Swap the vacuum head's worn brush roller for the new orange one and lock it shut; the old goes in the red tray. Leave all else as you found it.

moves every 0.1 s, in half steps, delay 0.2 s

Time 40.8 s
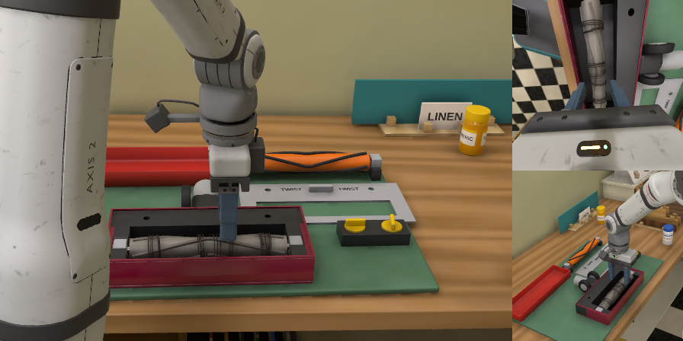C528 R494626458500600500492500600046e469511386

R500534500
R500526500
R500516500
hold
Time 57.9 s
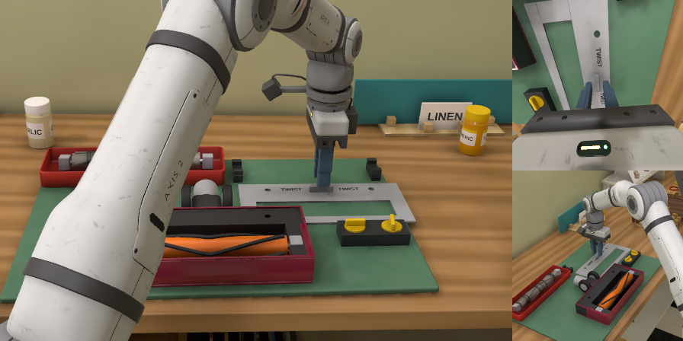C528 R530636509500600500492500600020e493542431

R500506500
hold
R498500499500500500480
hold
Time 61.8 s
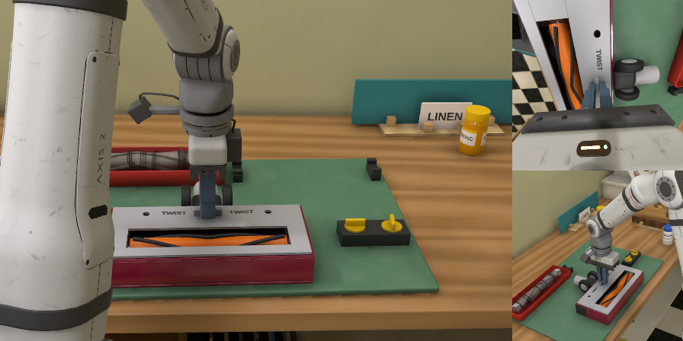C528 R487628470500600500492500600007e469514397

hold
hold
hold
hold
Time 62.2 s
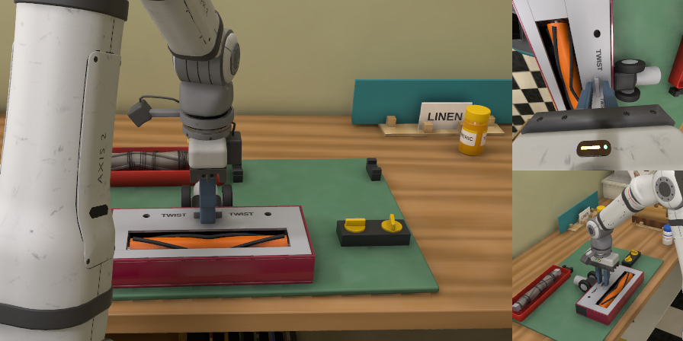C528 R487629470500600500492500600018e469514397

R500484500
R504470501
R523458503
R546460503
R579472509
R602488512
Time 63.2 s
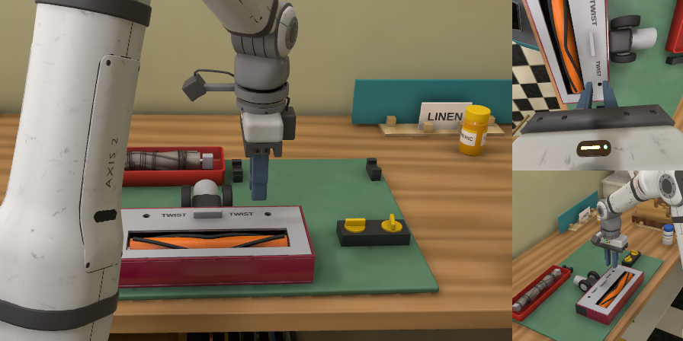C528 R507621473500600500492500600018e475515398

R612506513
R600512513
R568522508
R533526503
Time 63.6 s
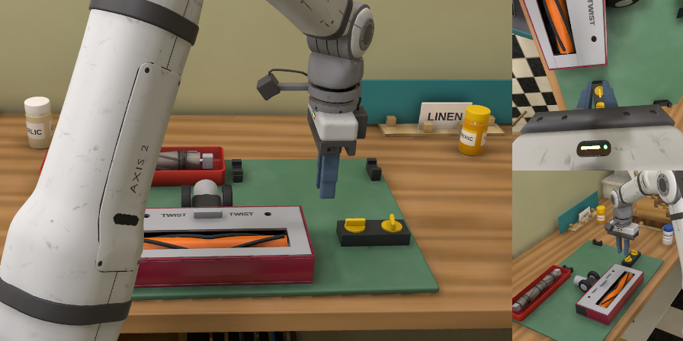C528 R531621476499600500492500600018e486521405

R509520502
hold
hold
R498500499
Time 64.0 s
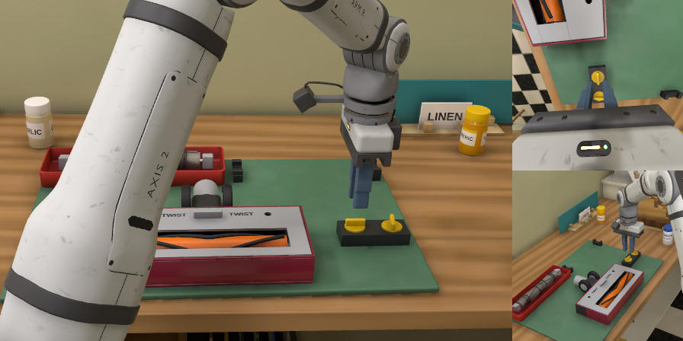C528 R540626477500600500492500600018e492524409

hold
R498506499
R500518500
R500530500
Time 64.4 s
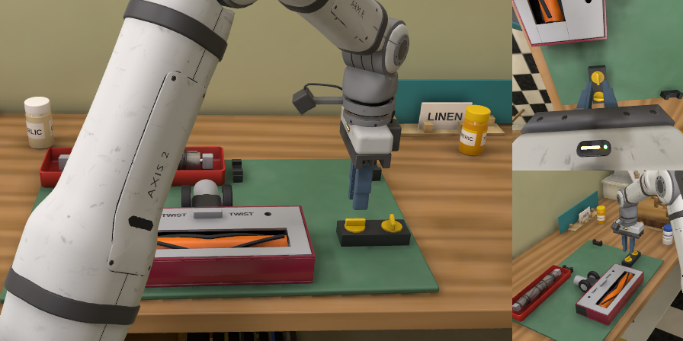C528 R540626477500600500492500600018e492524408

R500540500
R498536499
R498526499
R500512500
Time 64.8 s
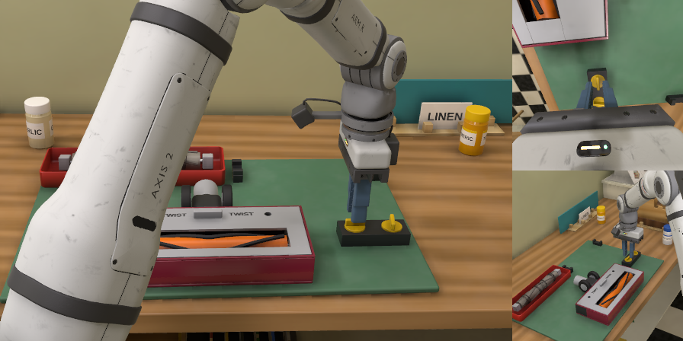C528 R540632477500600500492500600018e493526410

hold
R500500500
R498500499500500500482
hold
hold
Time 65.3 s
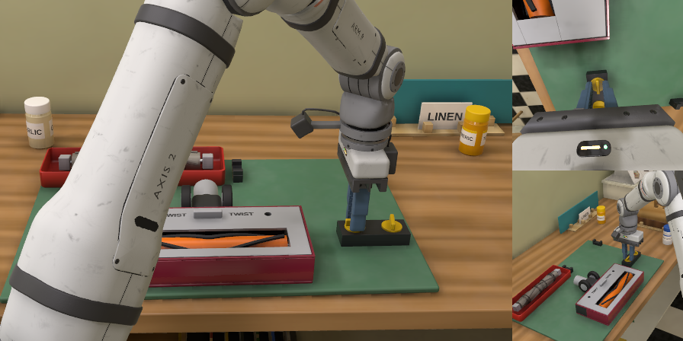C528 R540635477500600500492500600018e494527411

hold
hold
hold
hold
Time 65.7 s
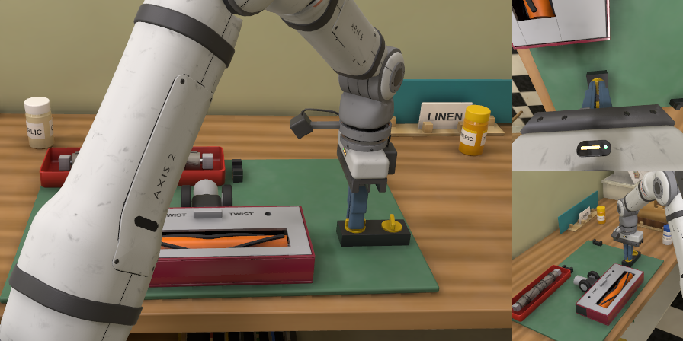C528 R540635477500600500492500600005e494527411

hold
R500486500
R500470500
R500444500
R493426499
R473420499
R447430496
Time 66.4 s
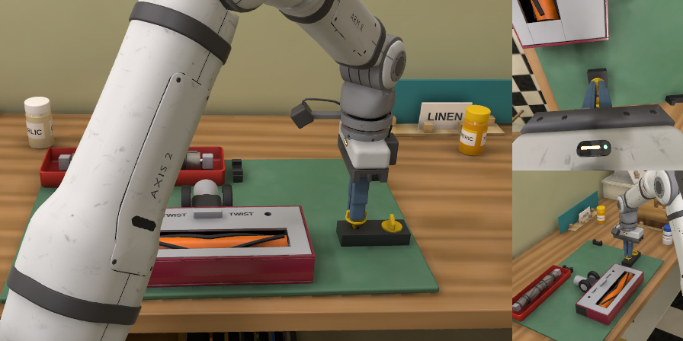C528 R540630477500600500492500600005e493525409

R419456492
R401480490
R393496489
R402500491
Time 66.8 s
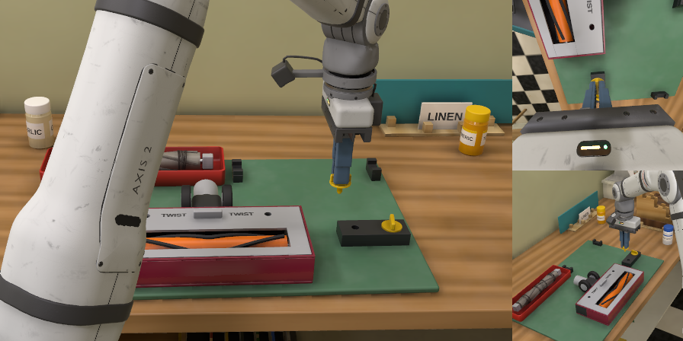C528 R530616476500600500492500600005e485519403

R427500493
R453500495
R478500498
hold
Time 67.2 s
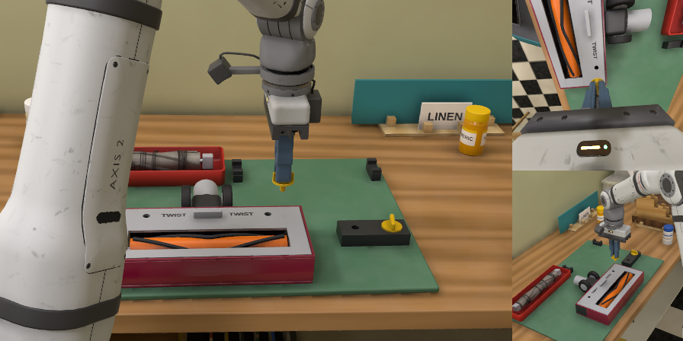C528 R511615474501600500492500600005e476515398

hold
hold
R498514499
R498528499
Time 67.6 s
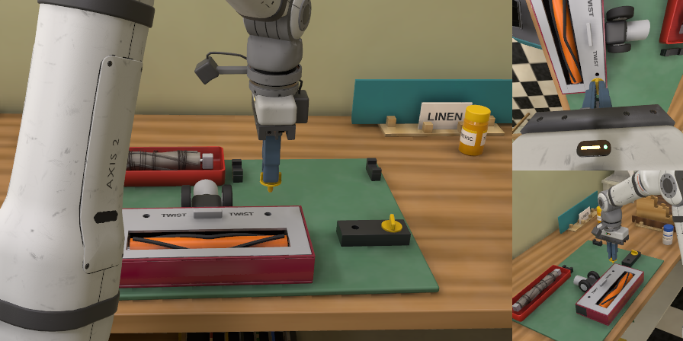C528 R508615474500600500492500600005e475515397

R498540499
R500540500
R500536500
R500528500
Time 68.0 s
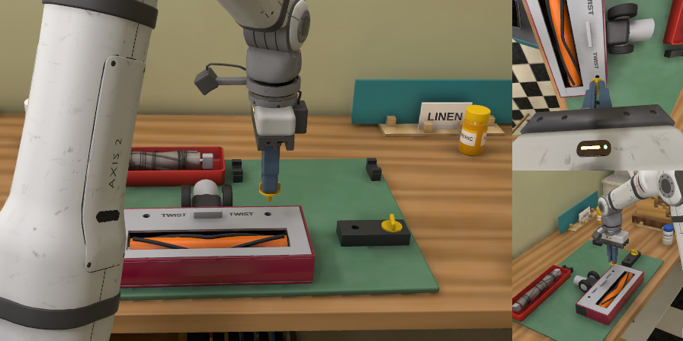C528 R508620474500600500492500600005e476516399

R500522500
R498516499
R500510500
R500504500
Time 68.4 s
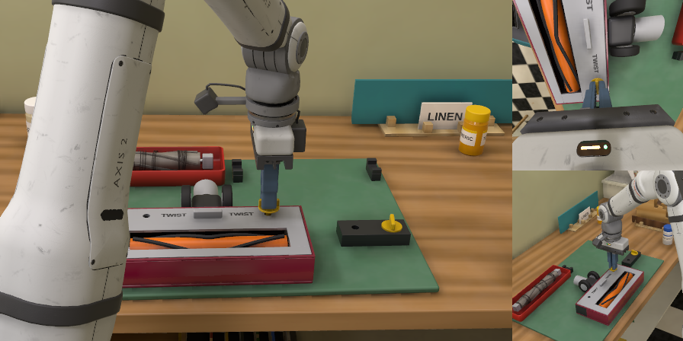C528 R508626474500600500492500600005e477517401

hold
hold
R500502500500542500500
R500502500500584500500
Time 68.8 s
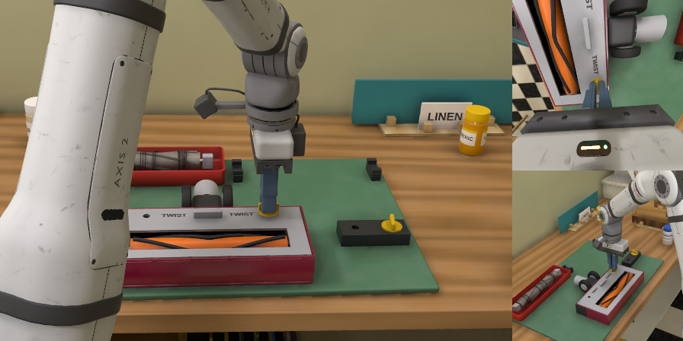C528 R508627474500600500492500600005e477517402

R500502500502610501500
R500502500502616501500
R500502500502620501500
R498502499502622501500
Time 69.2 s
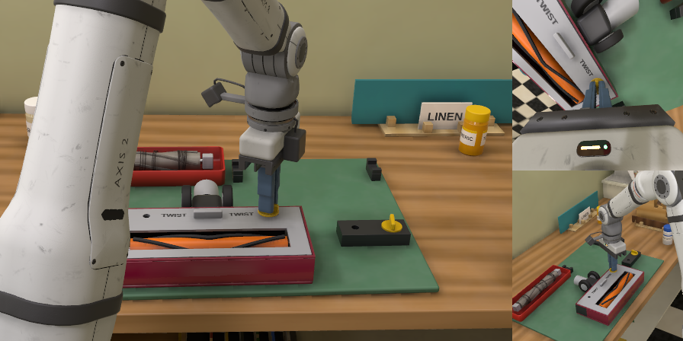C528 R508627474500600500546500589005e477517402

R500504497502622501500
R500504497502620501500
R498504499500620503500
R498504499502620501500
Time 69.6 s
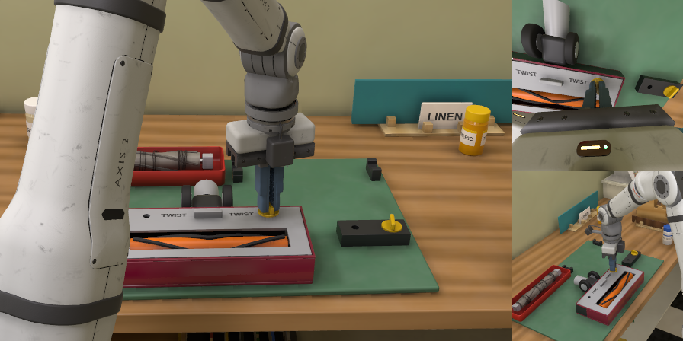C528 R508628474501600500597499525005e477517402

R497504498502620501500
R497504498502620501500
R497504498502620501500
R497504498502620501500
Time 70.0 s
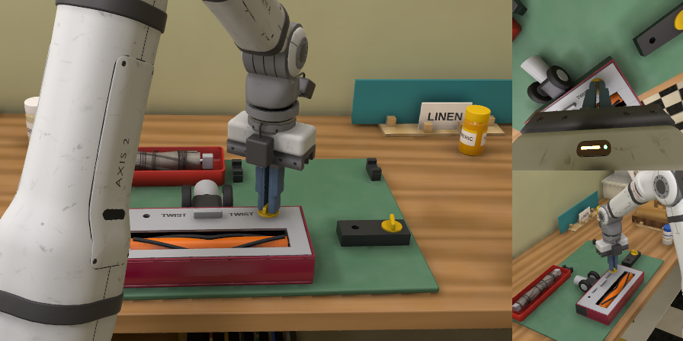C528 R508628474500600500584499446005e477517402

R497504498502616501500
R496502499502606501529
R496502499502568501500
hold
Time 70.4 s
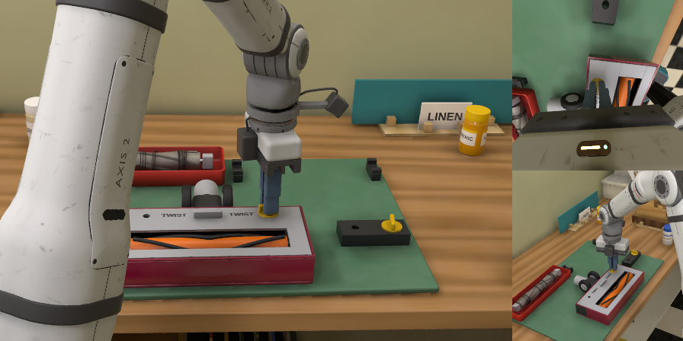C528 R509628474500600500519500402005e477517402

R497502500500504500500
hold
hold
R500498500500494500500
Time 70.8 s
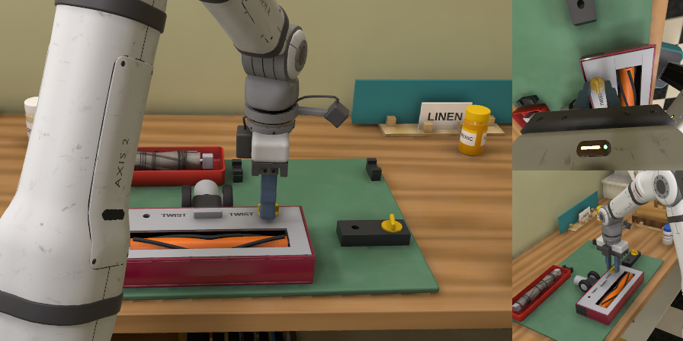C528 R508628474500600500498500400034e477517402

R501498498500464500500
R501498498500428500500
R500500500500400500500
R500500500498388499500
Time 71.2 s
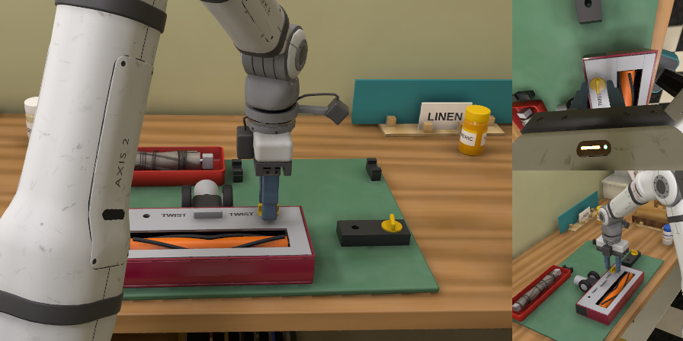C528 R508628474500600500514500401034e477517402

R500500500498382499500
R500500500498380499500
R500498500500380500500
R500498500500380500500
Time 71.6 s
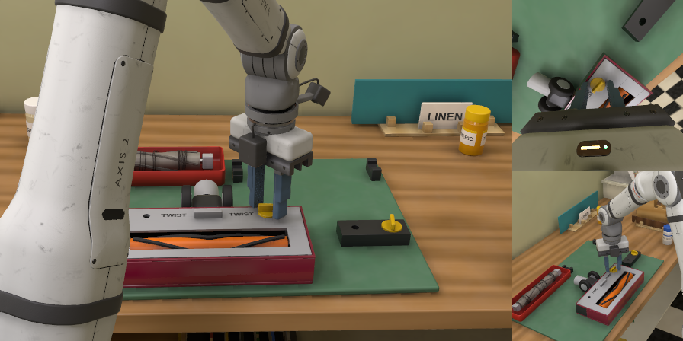C528 R508628474500600500579500439034e477517402

R500498500498382499500
R500500500498382499500
R500500500498380499500
R501500498500380500500
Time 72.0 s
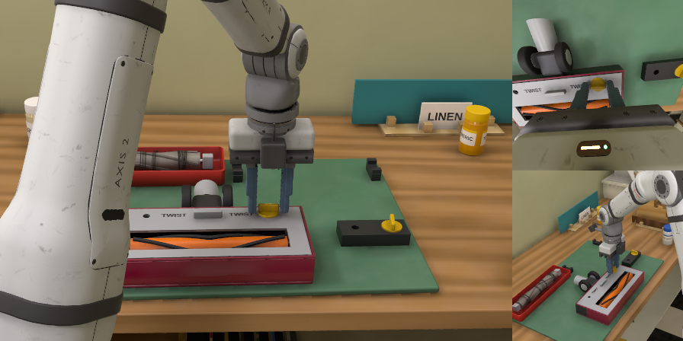C528 R508628474500600500599500517034e477517402

R498500499500382500500
R500500500498384499486
R500500500498390499500
R500498500500404500500
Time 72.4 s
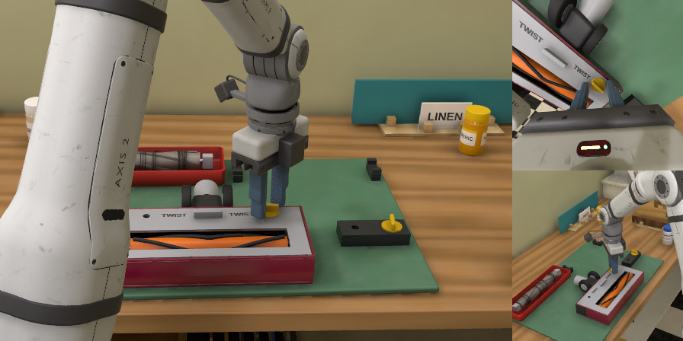C528 R508628474500600500555500584034e477517402

R500498500500440500500
hold
R500500500500496500500
R500500500500500500480
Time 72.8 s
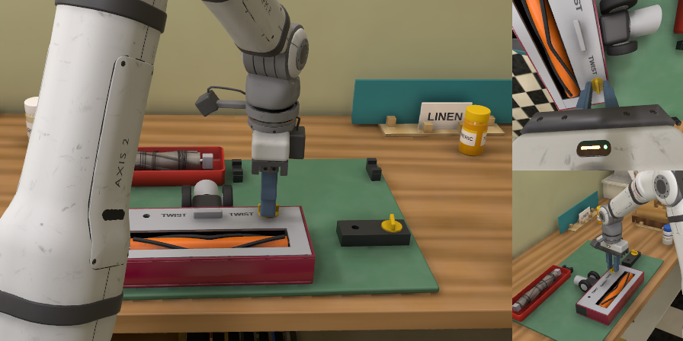C528 R508628474500600500502500600020e477517402

hold
hold
hold
hold
R500500500
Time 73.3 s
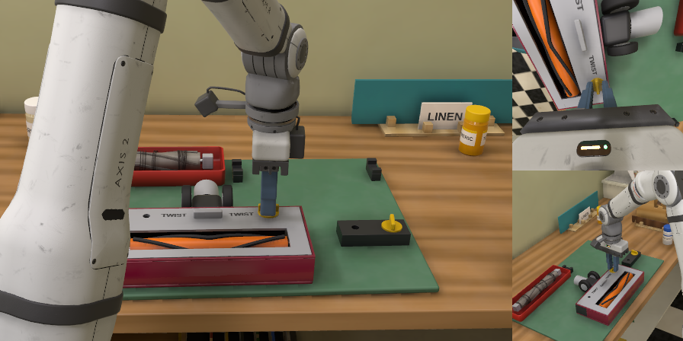C528 R508628474500600500502500600011e477517402

R500500500500506500500
R500500500500530500500
R500500500500562500500
R500502500500590500500
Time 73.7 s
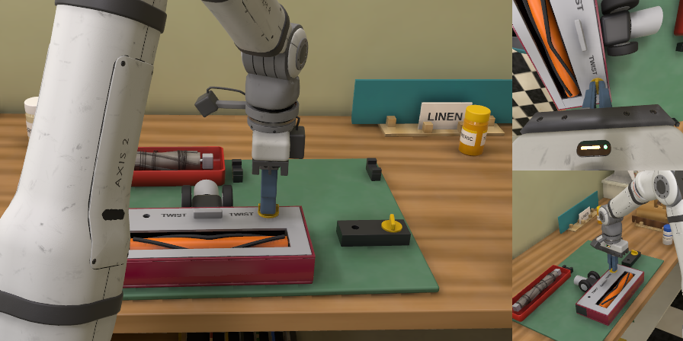C528 R508628474500600500503500600005e477517402

R500502500502606501500
R500502500502612501500
R498502499502614501500
R500502497502616501500
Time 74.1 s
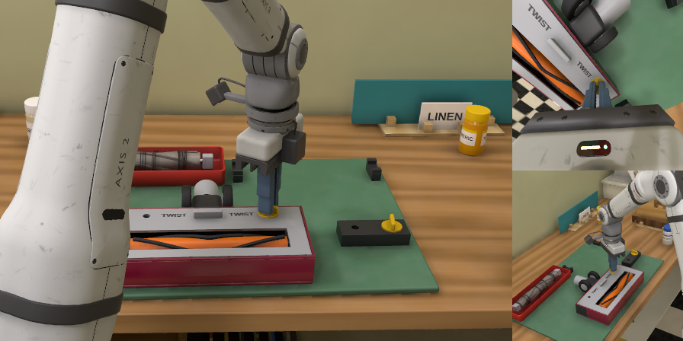C528 R508628474500600500555500583005e477517402

R500502497502616501500
R498502499502614501500
R498502499502614501500
R498502499502616501500
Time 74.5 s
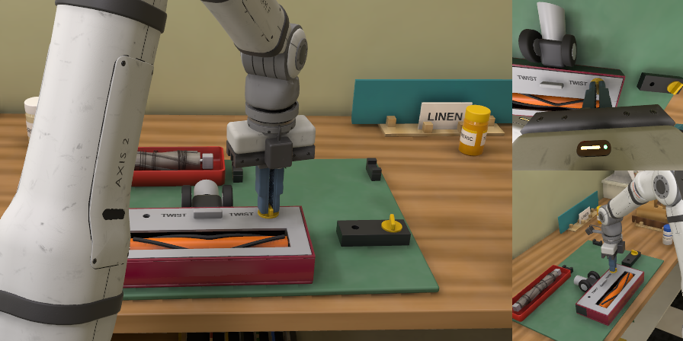C528 R508628474500600500600500509005e477517402

R497502498502616501500
R497502498502616501500
R497502498502614501500
R497502498502614501500
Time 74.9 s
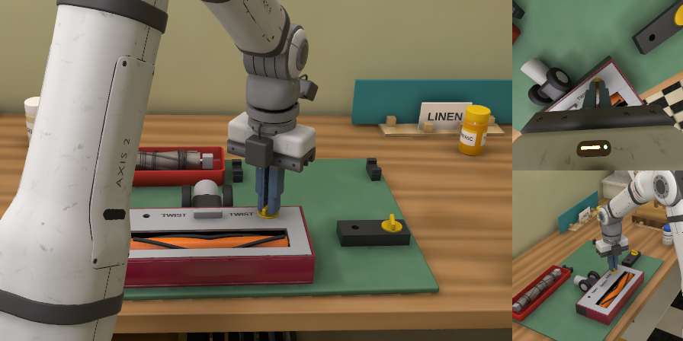C528 R508628474500600500576500435005e477517402

R497502498502610501500
R496502499502588501500
R496502499500558500500
R496502499500528500500
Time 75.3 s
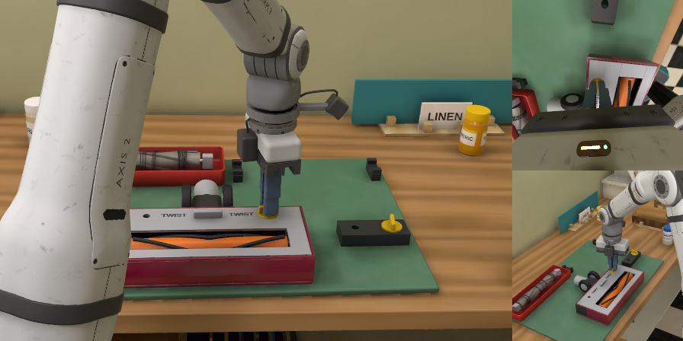C528 R508628474500600500518500402005e477517402

hold
hold
R497502500500502500513
hold
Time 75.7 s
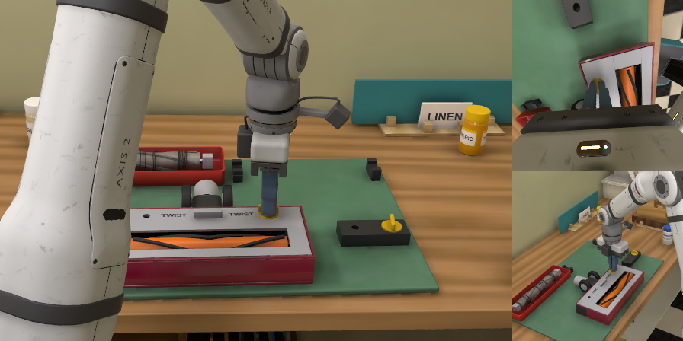C528 R508628474500600500492500400005e477517402

hold
hold
R500496500
R500486500
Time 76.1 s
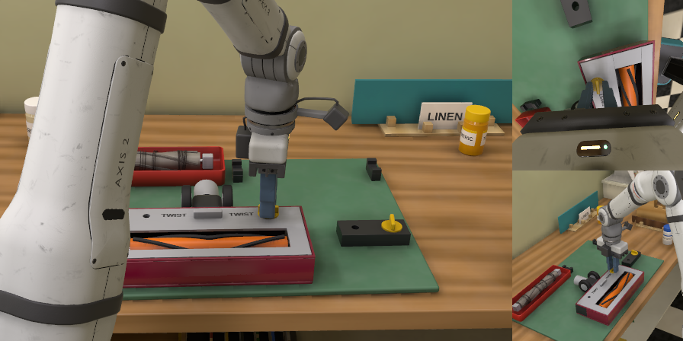C528 R508629474500600500491500400018e477517402

R503474500500498500500
R513466500500486500500
R527464501500472500500
R550478504500450500500
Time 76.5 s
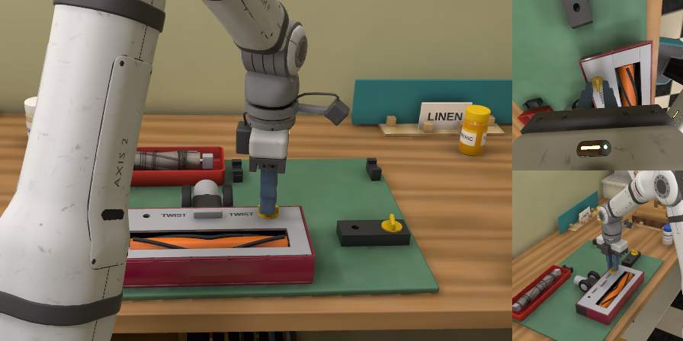C528 R508626474500600500491500400018e477517401

R569496506500432500500
R579508507497422500500
R582510506498420499500
R582508506498420499500
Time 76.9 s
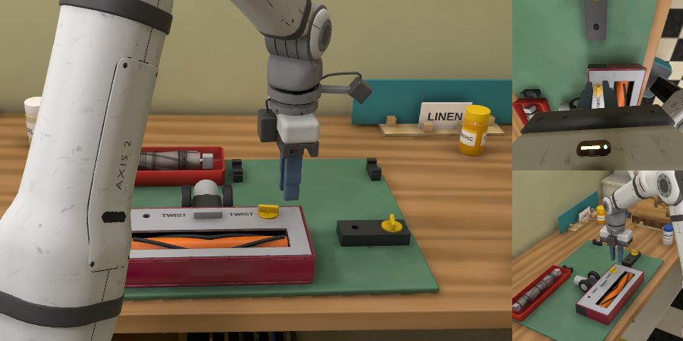C528 R519622475500600500529500404018e482518403

R582508506500418500500
R581508508500418500500
R579508507500418500500
R576508507500422497500
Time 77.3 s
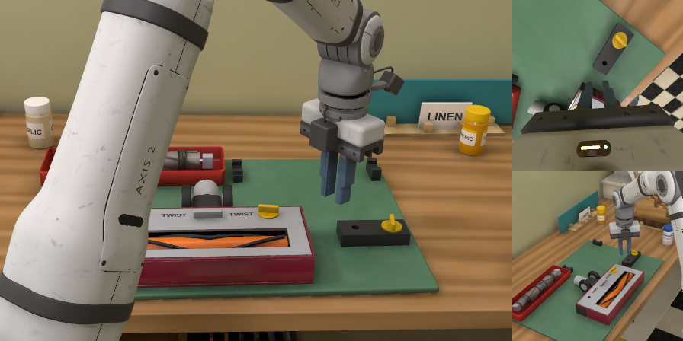C528 R534624476500600500571500429018e488522406

R569508506500430497500
R552504505500448497500
R534502502500466500500
R516500500500484500500
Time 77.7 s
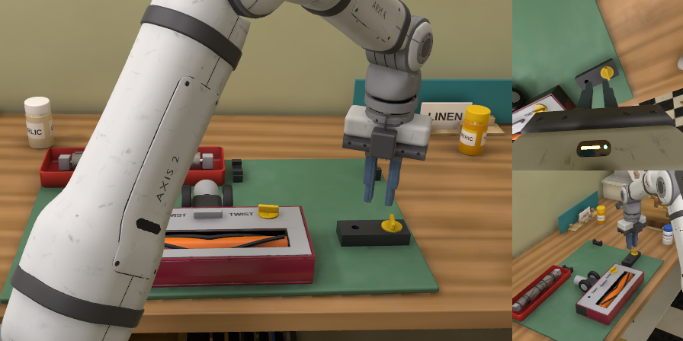C528 R549625478500600500597500476018e497527410

R506500499500494500500
hold
hold
hold
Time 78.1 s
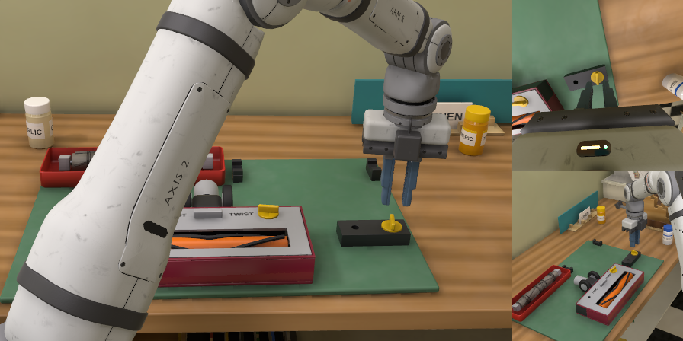C528 R553626478500600500600500491018e499529411

R497512500
R497526500
R500538500
R500540500
R498532499
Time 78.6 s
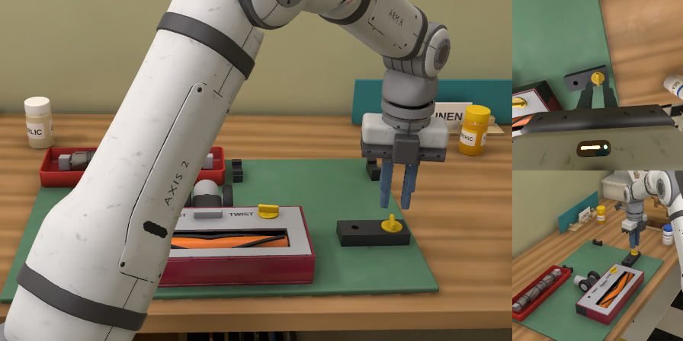C528 R553628478500600500600500491018e500530412

R498520499
hold
hold
R500500500500500500482
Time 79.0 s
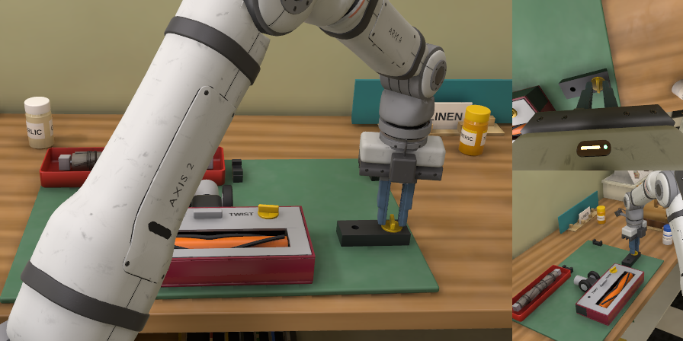C528 R553635478500600500600500491018e501531414

hold
hold
hold
hold
hold
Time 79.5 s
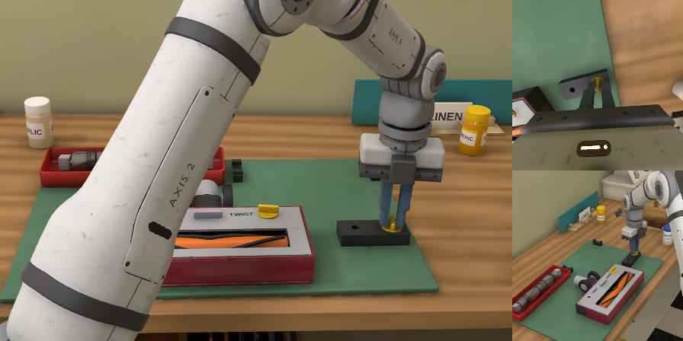C528 R553635478500600500600500491008e501532414

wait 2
R500486500
R500468500
R498442499
R494426498500496500500
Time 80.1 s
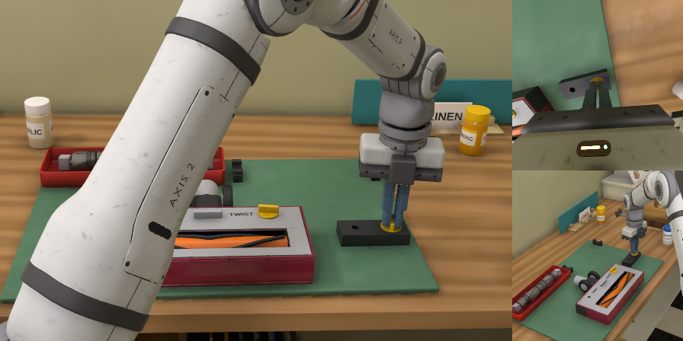C528 R553633478500600500600500491005e501531413

R474422497500484500500
R448430497500470500500
R418456494500454500500
R398480490500444500500
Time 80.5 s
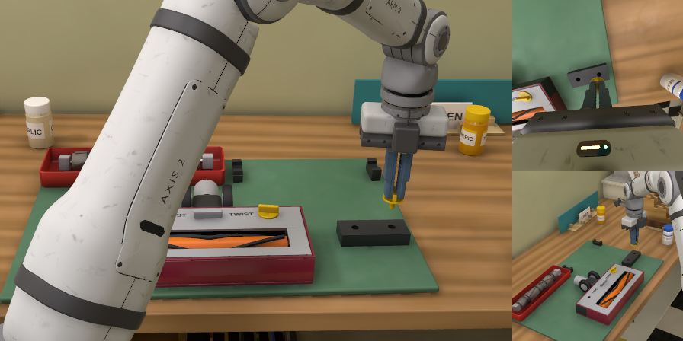C528 R551621478500600500600500495005e497527410

R388496490500436500500
R387498492500434500500
R387500492497434500500
R388500490499436502500
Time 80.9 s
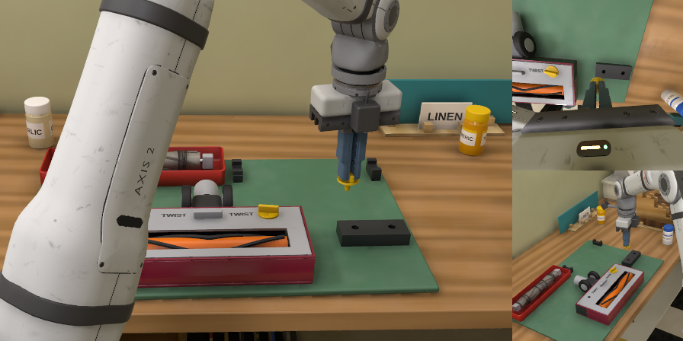C528 R533615476500600501595499532005e486520403

R386500489499436502500
R388500490500436500500
R387500492500434500500
R387500492499434502500
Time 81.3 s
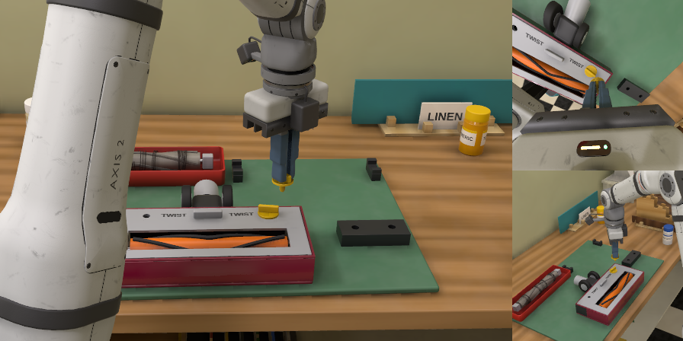C528 R510615474500600500571500570005e475515397

R388500490499436502500
R389498491500438500500
R397500492500440500500
R407500492499446502500
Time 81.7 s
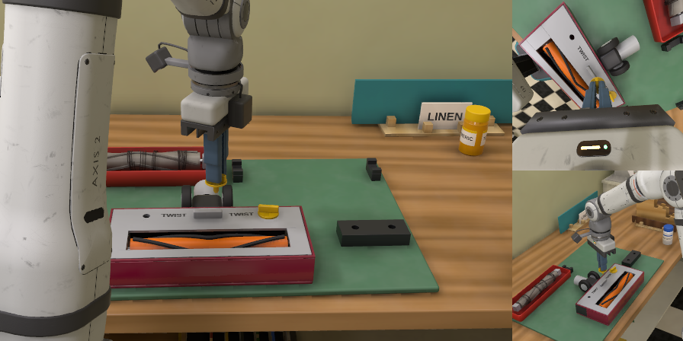C528 R484615472501600500527500596005e466512390

R433500495500462503500
R457500496500476503500
R481498498
R494500501500496500500
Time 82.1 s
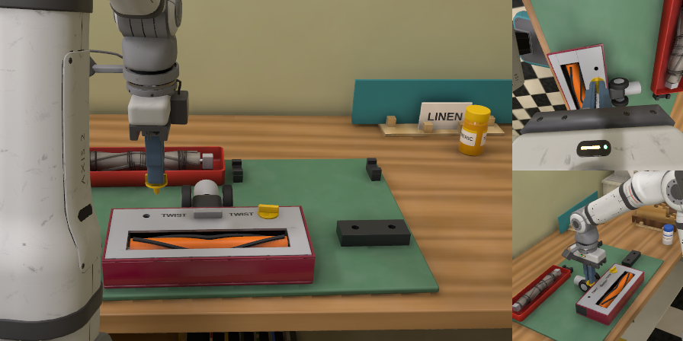C528 R468615470500600500496500600005e462511388

hold
R500500500
hold
R500506500
R500520500
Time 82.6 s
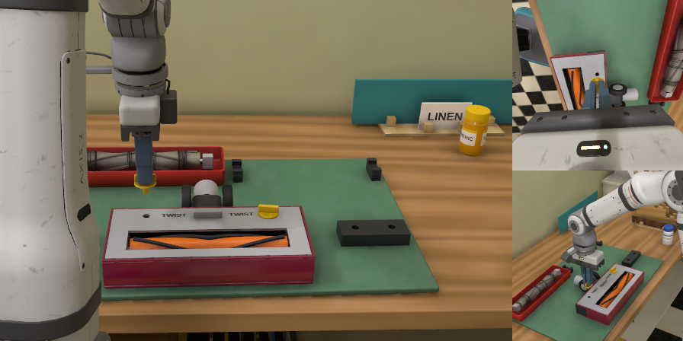C528 R466615470500600500491500600005e462511388

R500534500
R498542499
R498540499
R500532500
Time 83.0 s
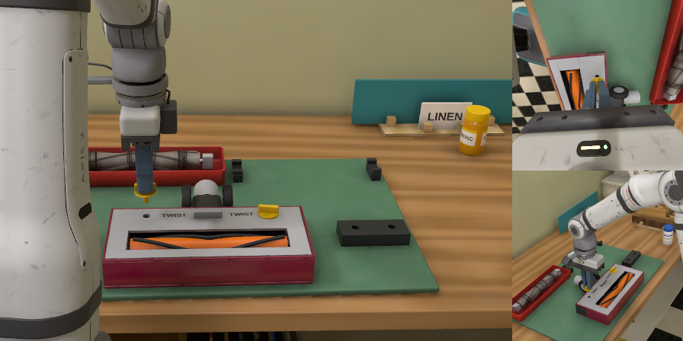C528 R466620470500600500491500600005e462512390

R500524500
R500520500
R500514500
R500506500
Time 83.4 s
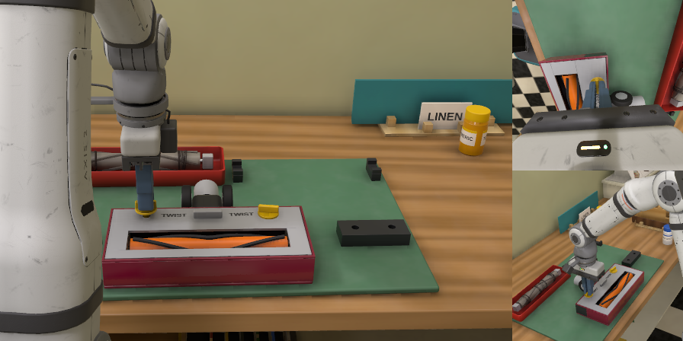C528 R466626470500600500491500600005e462513393

hold
hold
R500502500500542500500
R500502500500584500500
R500504500500610500500
